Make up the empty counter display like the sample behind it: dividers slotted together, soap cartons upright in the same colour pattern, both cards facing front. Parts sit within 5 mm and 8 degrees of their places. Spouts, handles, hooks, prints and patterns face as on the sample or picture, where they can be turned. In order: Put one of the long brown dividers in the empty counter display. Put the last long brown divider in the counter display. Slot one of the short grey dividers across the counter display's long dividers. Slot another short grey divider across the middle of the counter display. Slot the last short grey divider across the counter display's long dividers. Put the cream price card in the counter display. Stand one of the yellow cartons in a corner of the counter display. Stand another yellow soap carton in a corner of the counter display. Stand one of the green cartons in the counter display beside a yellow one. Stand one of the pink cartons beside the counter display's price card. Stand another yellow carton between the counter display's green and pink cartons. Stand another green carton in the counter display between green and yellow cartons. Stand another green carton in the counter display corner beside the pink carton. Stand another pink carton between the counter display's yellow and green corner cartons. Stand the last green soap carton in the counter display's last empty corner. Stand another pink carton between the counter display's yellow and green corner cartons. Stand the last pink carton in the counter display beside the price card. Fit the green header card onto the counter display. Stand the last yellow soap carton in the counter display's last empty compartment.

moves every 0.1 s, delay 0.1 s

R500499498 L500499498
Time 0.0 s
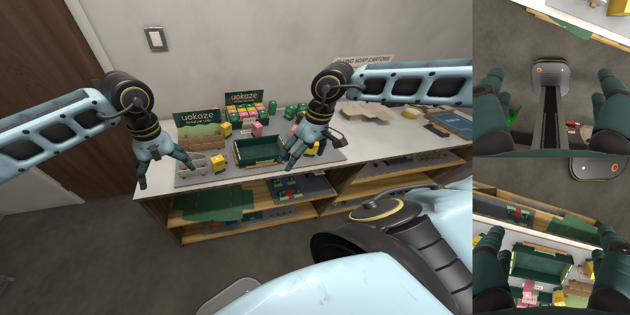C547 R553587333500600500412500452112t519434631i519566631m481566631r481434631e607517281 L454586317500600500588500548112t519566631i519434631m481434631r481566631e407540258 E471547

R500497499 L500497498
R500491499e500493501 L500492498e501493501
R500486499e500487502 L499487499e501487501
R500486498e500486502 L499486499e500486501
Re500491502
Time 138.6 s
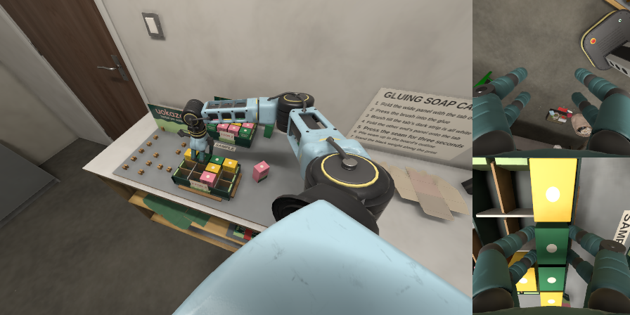C550 R469629358499600501530499595034t519476630i519526631m481525631r481475631e544563342 L372592220501600500600499509058t518537631i519463631m481463631r481537631e402549150 E454550

hold
hold
hold
R502499500
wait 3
R501500499t500507498i500487496m500487496r500512496
Rt500502500i500495499m500496499r500504499
Rt500499500i500501500m500501500r500499500
R501499500t500497500i500503500m500503500r500497500
Rt500495500i500505500m500505500r500495500
Rt500487500i500512500m500512500r500486500
Rt500489501i500510500m500510500r500489500
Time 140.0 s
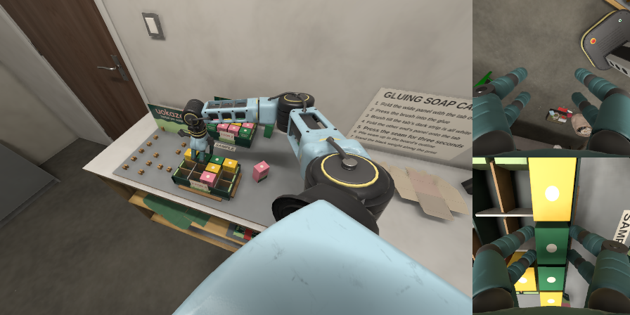C550 R469629358499600501530499595042t519471630i519530631m481529631r481471631e544563342 L372592220501600500600499509058t518537631i519463631m481463631r481537631e402549151 E454550

Ri500507500
Rt500498500i500502500
Rm500501500r500499500
hold
R501498499
R501496499
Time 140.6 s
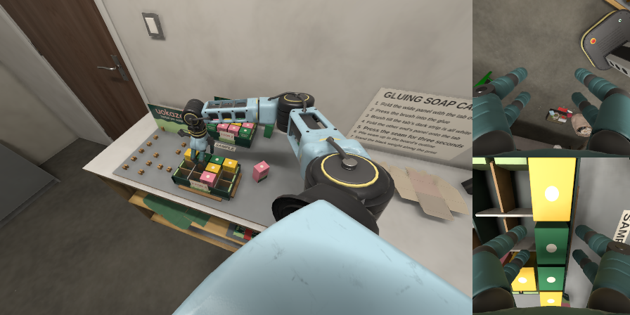C550 R469628358499600501530499595060t519462631i519538631m481538631r481462631e544563342 L372592220501600500600499509058t518537631i519463631m481463631r481537631e402549151 E454550

R501486499
R504476500
R515468503500501500500
R531466507500502500500
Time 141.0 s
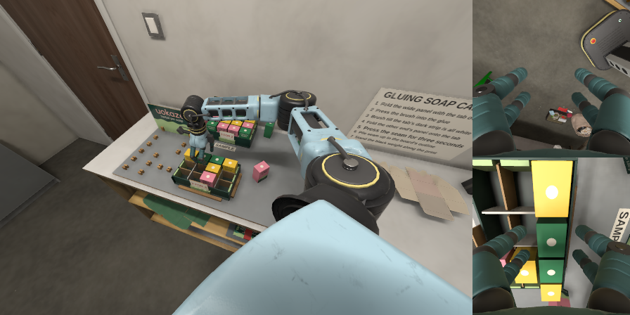C550 R469624358499600501530499595060t519462631i519538631m481538631r481462631e544562342 L372592220501600500600499509058t518537631i519463631m481463631r481537631e402549150 E454550

R549475511499503500500
R562486515499504500500
R569495516499504500500
R572499517500505500500
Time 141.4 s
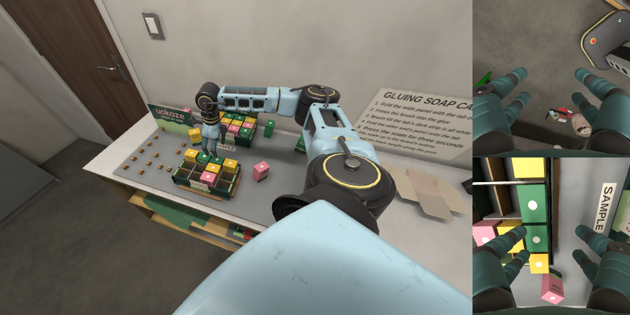C550 R484616361499600501533500594060t519462631i519538631m481538631r481462631e556558341 L372592220501600500600499509058t518537631i519463631m481463631r481537631e402549151 E454550

R573500517500505499500
R573500517500505499500
R572499517499505499500
R572499517499505499500
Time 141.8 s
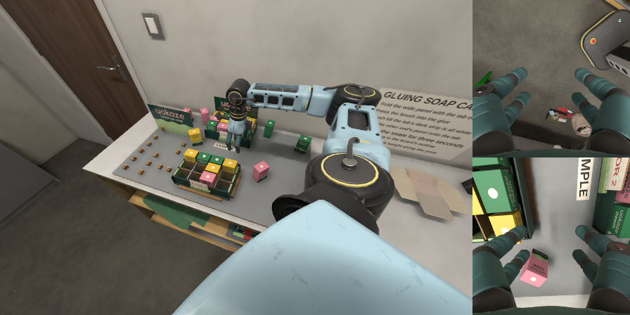C550 R507616367499600501538500592060t519462631i519538631m481538631r481462631e574554334 L372592220501600500600499509058t518537631i519463631m481463631r481537631e402549151 E454550

R572499516499505499500
R573500516500505499500
R573500516500505499500
R572499517500505499500e526491473
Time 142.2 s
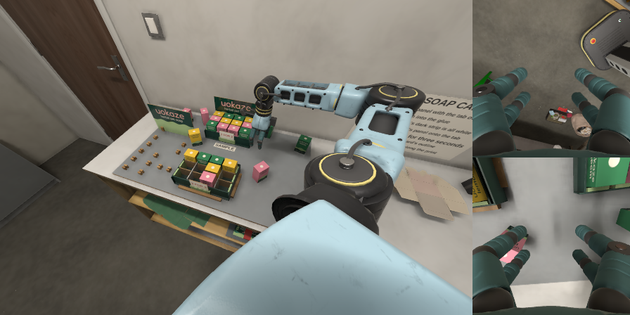C550 R530616373499600500543500590060t519462631i519538631m481538631r481462631e587550325 L372592220501600500600499509058t518537631i519463631m481463631r481537631e402549151 E454550

R572499517500505499500
R572499517500505500500
R572500516500505500500
R572500516500505499500
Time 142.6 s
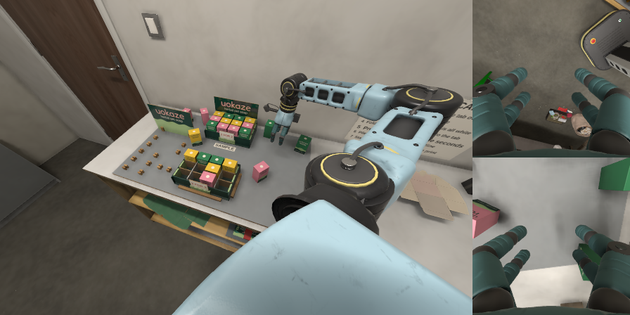C550 R553616379499600500548501588060t519462631i519538631m481538631r481462631e595547317 L372592220501600500600499509058t518537631i519463631m481463631r481537631e402549151 E454550

R572499516500505499500
R570500516500504499500
R560505514501504499500
R547510510e500503501
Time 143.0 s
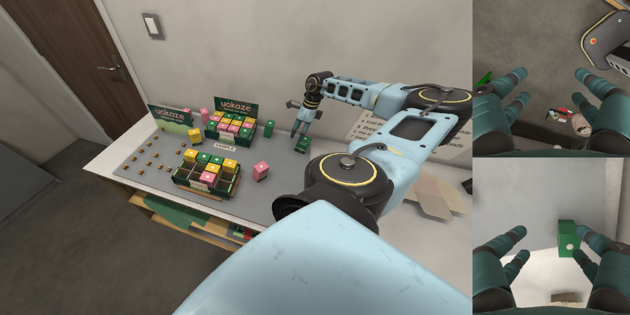C550 R576617384499600499553501585060t519462631i519538631m481538631r481462631e597545313 L372592220501600500600499509058t518537631i519463631m481463631r481537631e402549151 E454550

R529509506e500504500
hold
hold
R501500499
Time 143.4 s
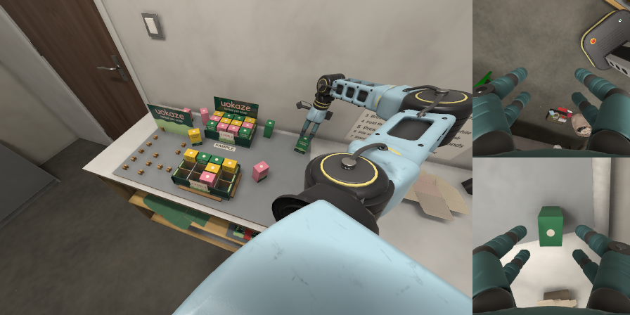C550 R586619386500600500554500584060t519462631i519538631m481538631r481462631e597546313 L371592220501600500600499509058t518537631i519463631m481463631r481537631e401549151 E454550

hold
hold
R499509499t500505500i500495500m500495500r500505500
R498517499
R498524498t500505500i500495500m500495500r500505500
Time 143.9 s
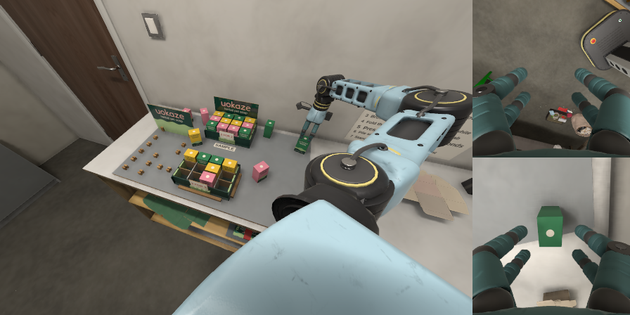C550 R586621386500600500554500584056t519464631i519536631m481536631r481463631e597546313 L372592220501600500600499509058t518537631i519463631m481463631r481537631e402549151 E454550

R499524499t500505500i500495500m500495500r500505500
R500520498t500505500i500495500m500495500r500505500
R500515499t500505500i500495500m500495500r500505500
Rt500505500i500495500m500495500r500505500
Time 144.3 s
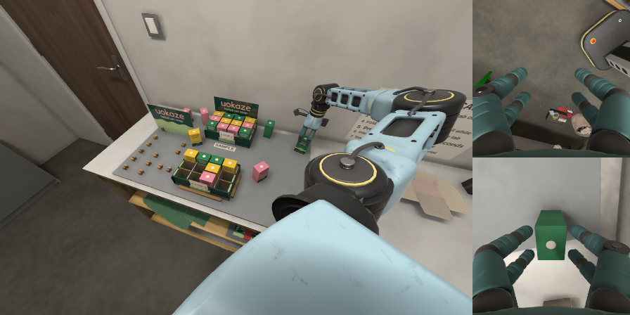C550 R585628386500600500554500584044t519470631i519531631m481531631r481469631e596547315 L372592220501600500600499509058t518537631i519463631m481463631r481537631e402549151 E454550

R500504499t500505500i500494500m500495500r500505500
Rt500505500i500494500m500495500r500505500
Rt500499500i500499500m500495500r500506500
R500499499t500501499i500497499m500498499r500502499
R500496499t500505499i500490498m500492498r500508498
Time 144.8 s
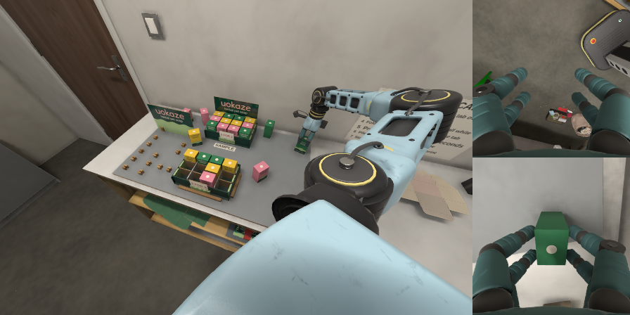C550 R585630386500600500554500584037t519474631i519527632m481526631r481474632e596547315 L372592220501600500600499509058t518537631i519463631m481463631r481537631e402549151 E454550

R500485499t500510498i500484496m500486496r500514496
R499472498t500512497i500481494m500483495r500517495
R496455496500499500500
R490443492500498500500e509494486
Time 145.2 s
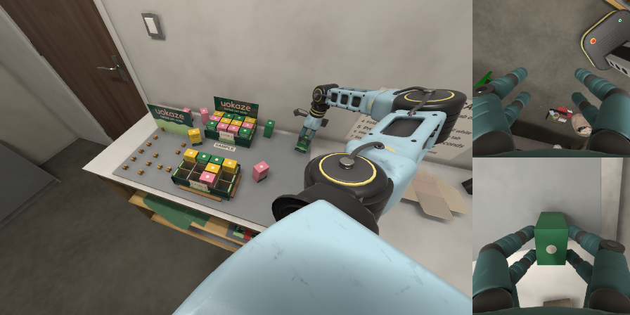C550 R585627386500600500554500584034t519475631i519525631m481525631r481475631e596547314 L372592220501600500600499509058t518537631i519463631m481463631r481537631e402549150 E454550

R478440485500497500500
R466445478500497500500
R454459470500496500500
R446473465500496500500
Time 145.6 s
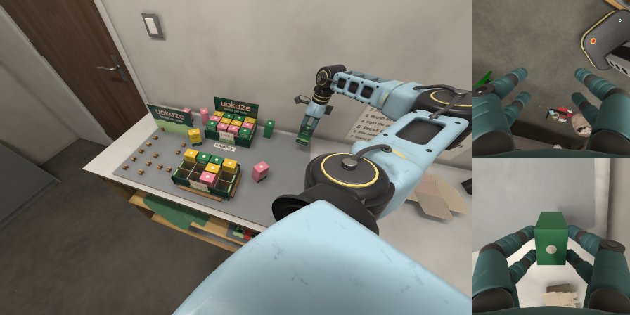C550 R579609383500600500552500586034t519475631i519525631m481525631r481475631e599544309 L372593220500600500600500509058t518537631i519463631m481463631r481537631e401549151 E454550

R440485462499495500500e503498494
R438493460499495501500e501501498
R437497460499495501500e499504503
R437499459499495501500
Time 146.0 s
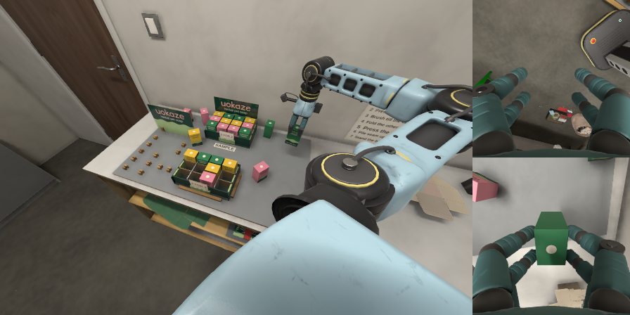C550 R561602372501600501548499588034t519475631i519525631m481525631r481475631e601543306 L372593220501600500600499509058t518537631i519463631m481463631r481537631e402549151 E454550

R437500459499495501500
R436500459499495501500
R436500459499496501500
R437499459499496501500
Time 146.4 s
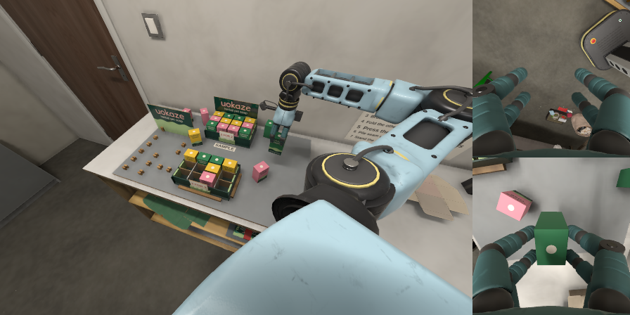C550 R541602359501600500543499590034t519475631i519525631m481525631r481475631e599544310 L372593220500600500600500509058t518537631i519463631m481463631r481537631e402549151 E454550

R437499459499496501500
R437499459499495501500
R436499459500495501500
R437499459500495501500
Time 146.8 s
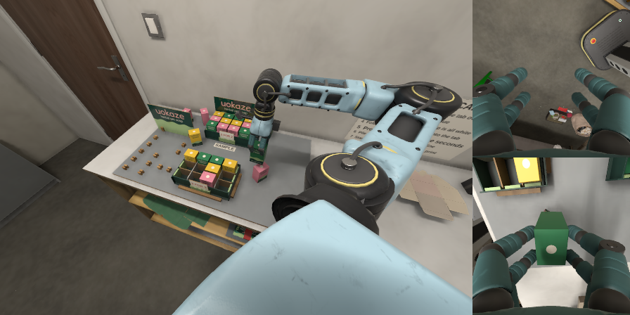C550 R521602347501600500538500592034t519475631i519525631m481525631r481475631e592546320 L372593220500600500600500509058t518537631i519463631m481463631r481537631e402549151 E454550

R437500460500496501500
R439501461499496501500
R448505466499497501500e448517530
R459510473499497501500e457513521
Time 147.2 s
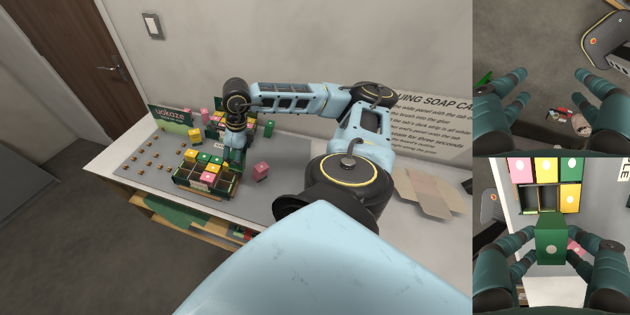C550 R501602334501600500534499594034t519475631i519525631m481525631r481475631e577553333 L372593220500600500600500509058t518537631i519463631m481463631r481537631e402549151 E454550

R476509482e474505512
Re486504505
R497501496
hold
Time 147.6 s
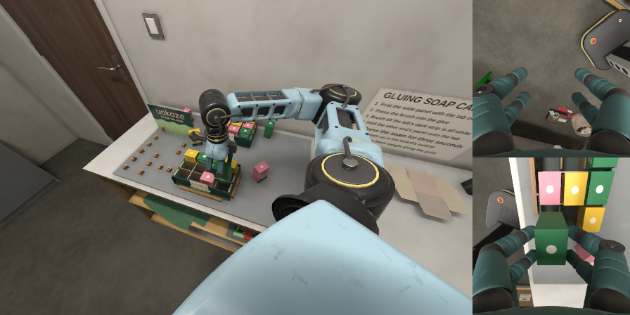C550 R490605327500600500531500595034t519475631i519525631m481525631r481475631e566556339 L372593220501600500600499509058t518537631i519463631m481463631r481537631e402549151 E454550

hold
hold
R500504499502500501500
R500509498504499502500
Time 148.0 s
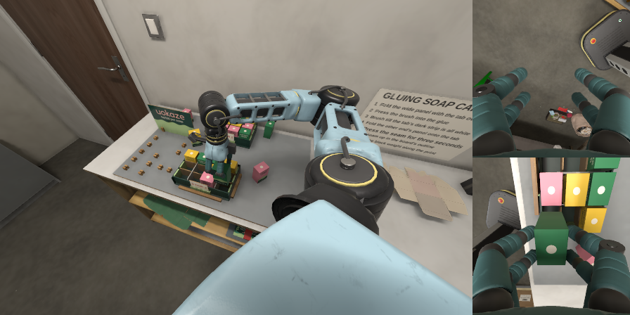C550 R490606327500600499531500595034t519475631i519525631m481525631r481475631e565557339 L372593220501600500600499509058t518537631i519463631m481463631r481537631e402549150 E454550

R501517496506499504500
R502521495508499504500
R503522494510500504500
R504519494510500504500
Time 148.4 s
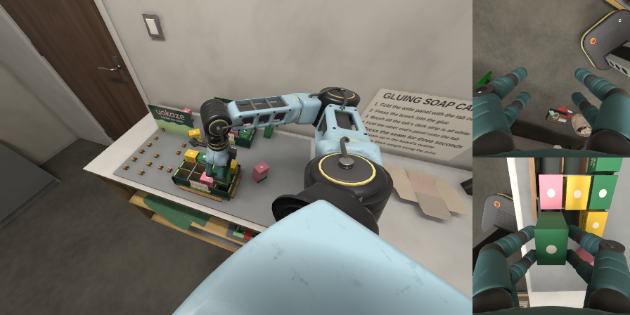C550 R490611327497600505531496595034t519475631i519525631m481525631r481475631e567558338 L372593220501600500600499509058t518537631i519463631m481463631r481537631e402549151 E454550

R503513495
R502508496
R502505495501500501500
R503504495
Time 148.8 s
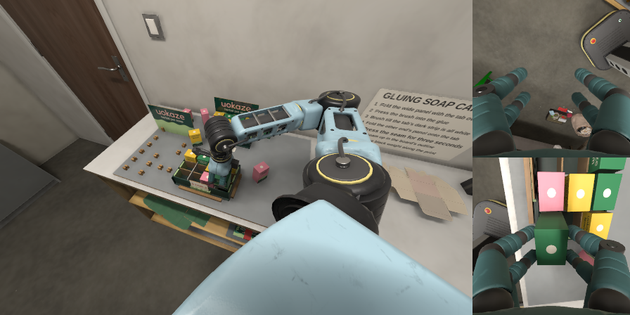C550 R490616326494599514531489594034t519475631i519525631m481525631r481475631e568559337 L372593220501600500600499509058t518537631i519463631m481463631r481537631e402549151 E454550

R502505498497500499500
R500508503494500498500
R498512507491500497500
R497516508490500496500
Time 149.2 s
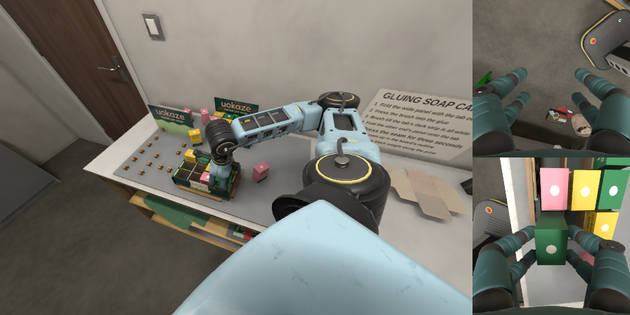C550 R490618325494599512531491595034t519475631i519525631m481525631r481475631e568560337 L372593220501600500600499509058t518537631i519463631m481463631r481537631e402549151 E454550

R498518506492500497500
R499518505494500497500
R500518502
R501516501
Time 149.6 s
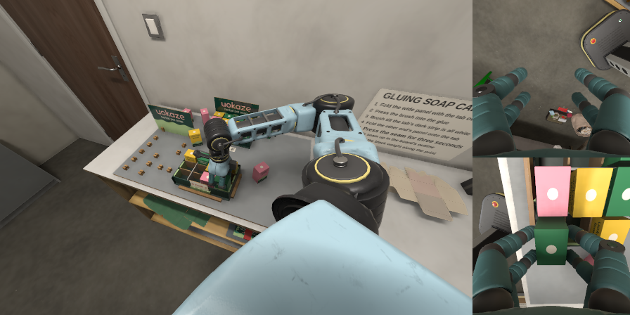C550 R490624327498600502531499595034t519475631i519525631m481525631r481475631e566562338 L372593220501600500600499509058t518537631i519463631m481463631r481537631e402549150 E454550

R501513499
R501509500
hold
hold
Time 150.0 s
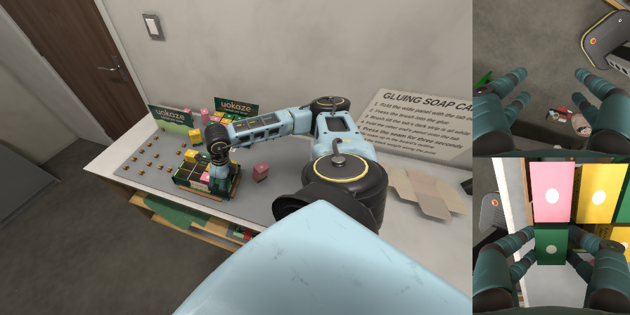C550 R490629327499600500531500595034t519475631i519525631m481525631r481475631e565563338 L372593220501600500600499509058t518537631i519463631m481463631r481537631e402549151 E454550

R501500499
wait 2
Rt500505499i500491498m500492498r500508498
Rt500499500i500499500m500499500r500499500
Rt500498500i500502500m500502500r500498500
Rt500496500i500504500m500504500r500496500
Rt500490500i500511500m500511500r500490500
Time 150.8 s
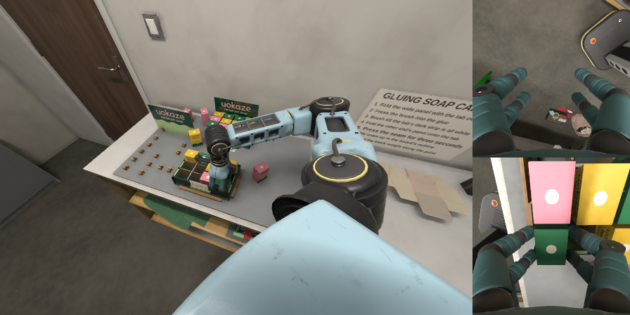C550 R489630327499600500531500595037t519474631i519527632m481526631r481473631e565564338 L372593220501600500600499509058t518537631i519463631m481463631r481537631e402549151 E454550

Rt500488500i500512499m500512500r500489500
Rt500492500i500509500m500509500
Ri500504500m500504500
Rt500499500i500501500
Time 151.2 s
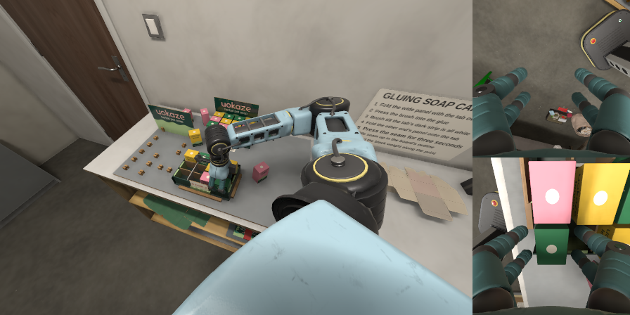C550 R489630327499600500531500595059t519463631i519537631m481537631r481464631e565564338 L372593220501600500600499509058t518537631i519463631m481463631r481537631e402549151 E454550

hold
R501499500
R501498500
R501492500
R501482499
R504473501500497500500
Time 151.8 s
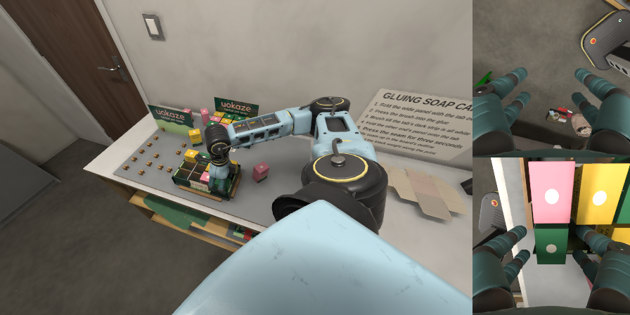C550 R490629327499600500531500595060t519462631i519538631m481538631r481462631e565563338 L372593220501600500600499509058t518537631i519463631m481463631r481537631e402549151 E454550

R511466504500491500500
R521469508500484500500
R530479512500480500500
R536489515500477500500
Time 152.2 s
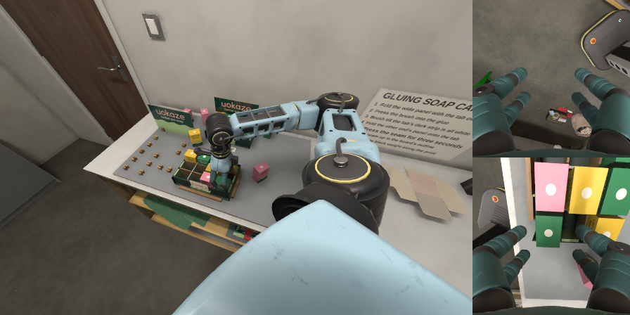C550 R492620328499600501523500597060t519462631i519538631m481538631r481462631e569560337 L372593220501600500600499509058t518537631i519463631m481463631r481537631e402549151 E454550

R539496517499476499500
R539499517499475499500
R539500517500476499500
R538500516500476499500e530486477
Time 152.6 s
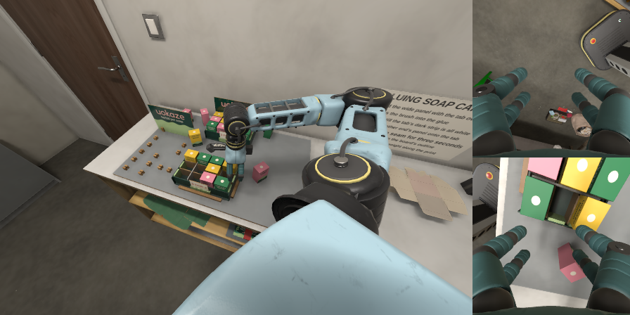C550 R504617334499600500497500600060t519462631i519538631m481538631r481462631e580553331 L372593220501600500600499509058t518537631i519463631m481463631r481537631e402549151 E454550

R539500516501476499500e529489476
R539500516500475500500
R540499517500475500500
R539503516500476499500
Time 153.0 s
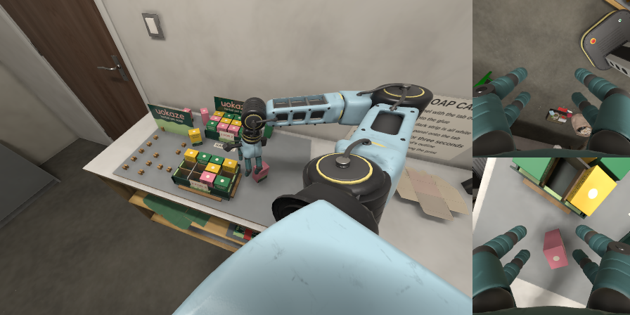C550 R516616339499600500470500595060t519462631i519538631m481538631r481462631e590548323 L372593220501600500600499509058t518537631i519463631m481463631r481537631e402549151 E454550

R536508515500479499500
R527511511500484499500
R517508507
R507504503501495500500
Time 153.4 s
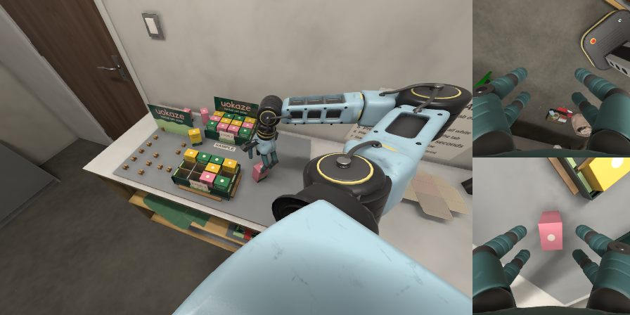C550 R527618344500600499448501585060t519462631i519538631m481538631r481462631e596545315 L372592220501600500600499509058t518537631i519463631m481463631r481537631e402549151 E454550

R503501500
hold
hold
R500506499t500505500i500495500m500495500r500505500
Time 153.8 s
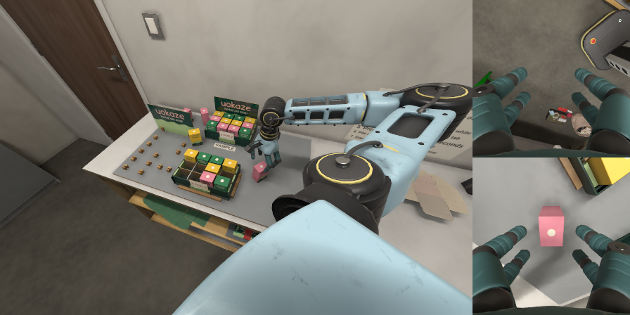C550 R529619345500600500444500583060t519462631i519538631m481538631r481462631e596544314 L372593220501600500600499509058t518537631i519463631m481463631r481537631e402549151 E454550

R499514499
R499519499t500505500i500495500m500495500r500505500
R499519499t500505500i500495500m500495500r500505500
R500516499t500505500i500495500m500495500r500505500
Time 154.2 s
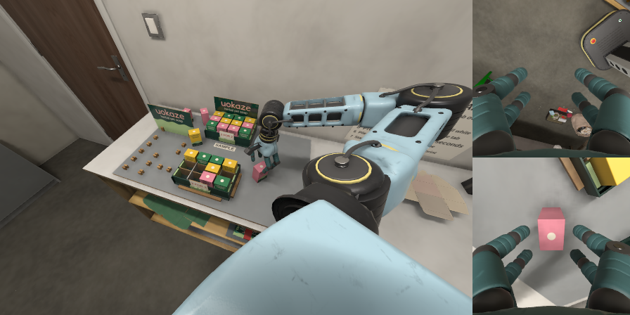C550 R529623345500600500444500583052t519466631i519534631m481534631r481466631e595544316 L372593220501600500600499509058t518537631i519463631m481463631r481537631e402549151 E454550

R500512499t500505500i500495500m500495500r500505500
Rt500505500i500495500m500495500r500505500
Rt500505500i500495500m500495500r500505500
Rt500505500i500495500m500495500r500505500
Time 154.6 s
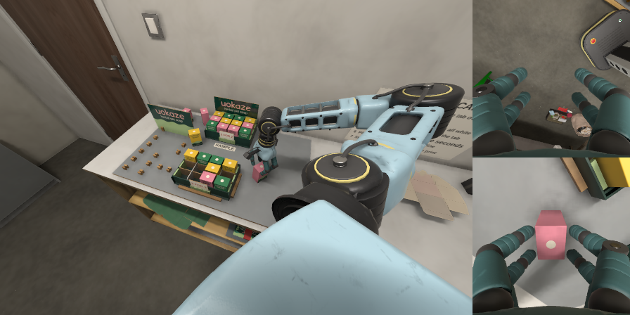C550 R528627345500600500444500583041t519472631i519529631m481529631r481471631e594545317 L372593220501600500600499509058t518537631i519463631m481463631r481537631e402549151 E454550

Rt500499500i500494500m500495500r500506500
R501499499t500502499i500496499m500497499r500504499
R501496499t500506498i500490497m500490497r500510497
R501487499t500511497i500485495m500484495r500515495
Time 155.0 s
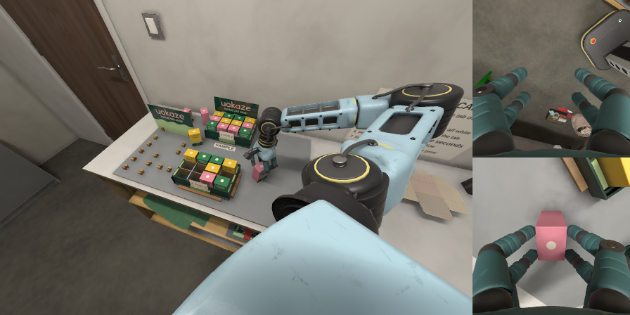C550 R529628345500600500444500583037t519473631i519526632m481526632r481474632e594545317 L372593220501600500600499509058t518537631i519463631m481463631r481537631e402549151 E454550

R500476499500502500500t500512497i500483495m500483495r500517495
R499463499500508500500
R496456498500515500500
R491452497500521500500
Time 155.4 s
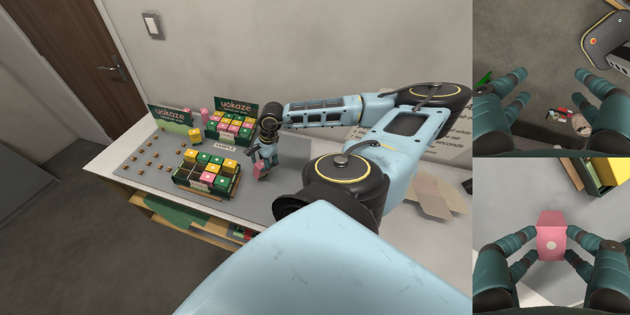C550 R529622345500600500446500584034t519475630i519525631m481525631r481475631e596544315 L372592220501600500600499509058t518537631i519463631m481463631r481537631e402549151 E454550

R486454496500523500500e495506506
R479460495500524500500
R473467494500524500500
R468476493500524500500
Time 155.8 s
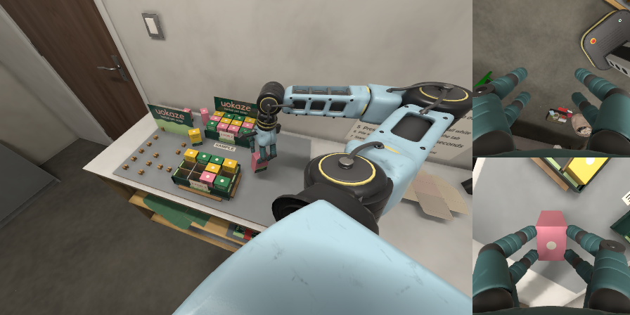C550 R524607344500600500468500595034t519475630i519525631m481525631r481475631e595545316 L372593220501600500600499509058t518537631i519463631m481463631r481537631e402549151 E454550

R463483492500524500500
R460490491499524500500
R458494491499524500500
R457497491500524500500
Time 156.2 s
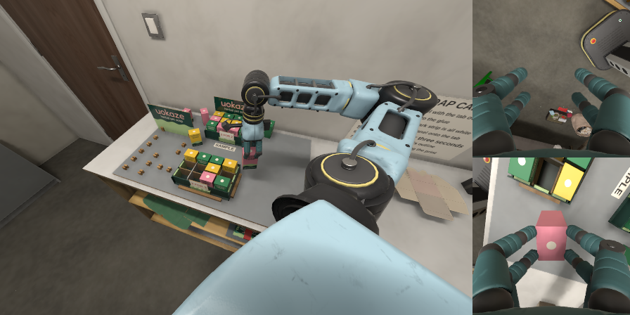C550 R513601342500600500494500600034t519475630i519525631m481525631r481475631e588548325 L372593220501600500600499509058t518537631i519463631m481463631r481537631e402549151 E454550

R456500490500524501500
R459505491501522501500
R466510492501519501500
R478509494
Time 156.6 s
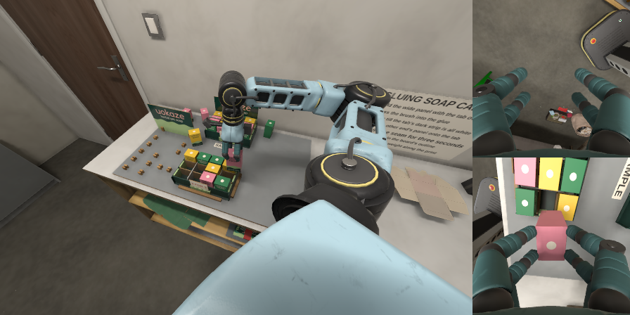C550 R499601339500600499521500598034t519475630i519525631m481525631r481475631e575553334 L372593220501600500600499509058t518537631i519463631m481463631r481537631e402549151 E454550

R489505496500506501500
hold
hold
hold
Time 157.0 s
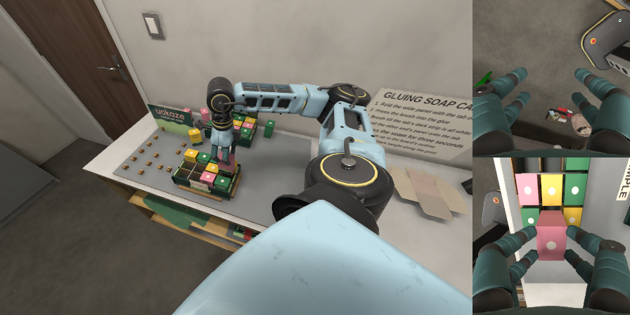C550 R493603338500600500531500595034t519475630i519525631m481525631r481475631e570555337 L372593220501600500600499509058t518537631i519463631m481463631r481537631e402549150 E454550

hold
R501504501500499501500
R502510501500499502500
R504517502498499505500
